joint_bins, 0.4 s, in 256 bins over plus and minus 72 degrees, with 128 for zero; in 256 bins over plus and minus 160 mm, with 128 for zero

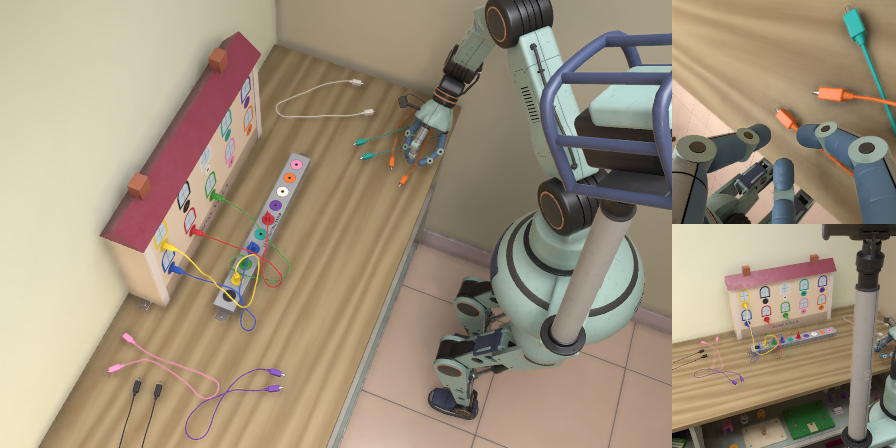R joints 45 44 112 48 59 17, 337 -161 858, 15 66 -73, -17 -71 -68, 25, tips 0 -21 147, 17 10 147, -18 10 146. Torso joints 288. Base. Camera 181 937 2420, 15 -47 -87, -93 -37 4

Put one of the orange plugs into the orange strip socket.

128 129 128 129 128 128 45 128 128 128 128 128 128 128 128 128 128 128 128 128
